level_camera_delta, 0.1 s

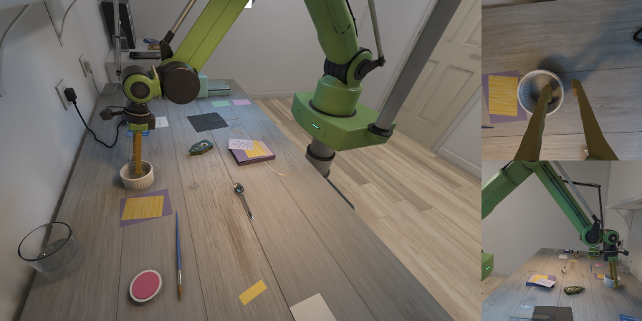R -293 457 522, -19 98 -10, -45 0 89, 42. Camera 490, 5 62 78, 100 -8 0

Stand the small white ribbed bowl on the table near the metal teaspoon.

R501499500500500500460
